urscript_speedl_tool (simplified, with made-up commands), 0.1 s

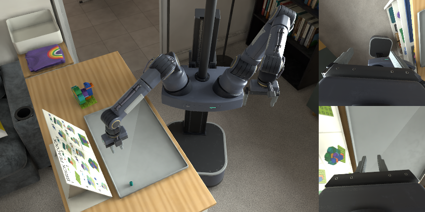R -217 1256 845, 0 100 0, 86 0 52, 32. L 426 1038 936, 0 100 0, -100 0 7, 110. Base. Camera 1348, -1 75 66, 100 1 0

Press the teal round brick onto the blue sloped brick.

right: speedl(in_tool([-0.214, -0.046, 0.041, 0.03, -0.04, -0.65]), a=5)
right: rq_move(180)
left: speedl(in_tool([0.000, 0.000, 0.000, 0.00, 0.00, 0.00]), a=5)
left: rq_move(0)
set_base([0.000, 0.000, 0.00])
